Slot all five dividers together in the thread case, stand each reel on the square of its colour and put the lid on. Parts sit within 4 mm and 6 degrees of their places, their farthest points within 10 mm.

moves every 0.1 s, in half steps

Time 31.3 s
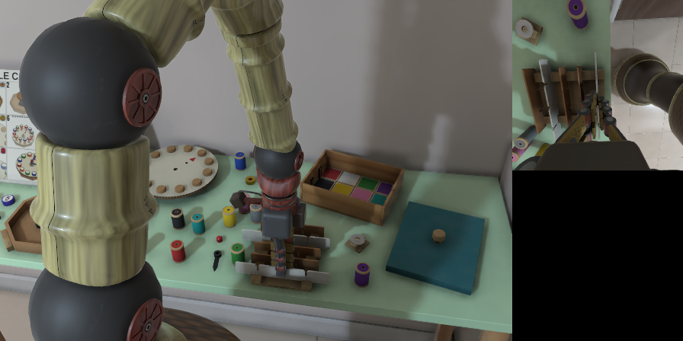C538 R503697430500600500481500402002e487531394

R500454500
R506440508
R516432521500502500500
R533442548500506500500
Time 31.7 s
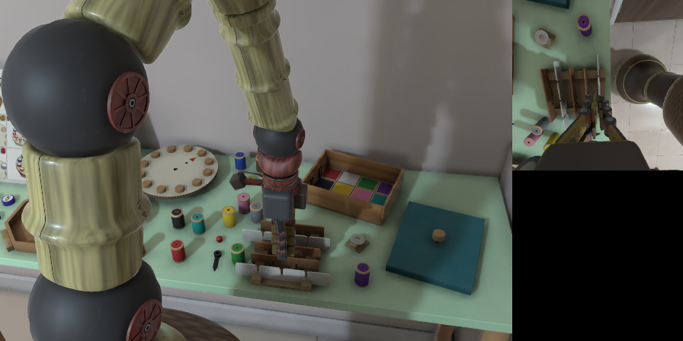C538 R504688431500600500481500402002e484523388

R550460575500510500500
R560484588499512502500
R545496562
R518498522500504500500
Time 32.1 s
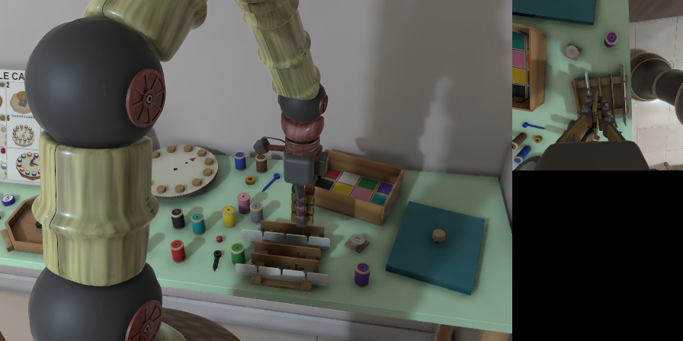C538 R515681448499600499474499404000e489526393

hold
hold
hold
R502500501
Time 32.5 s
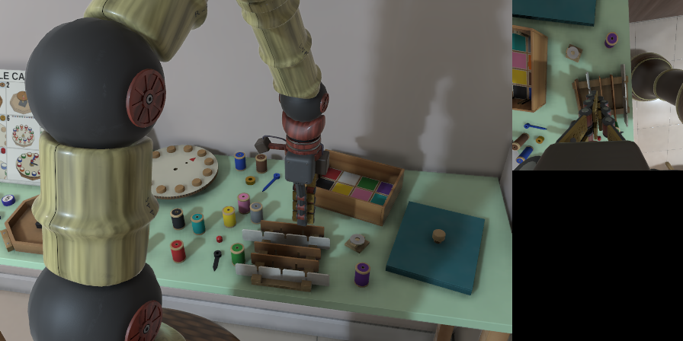C538 R515681447500600500473500404000e488526393

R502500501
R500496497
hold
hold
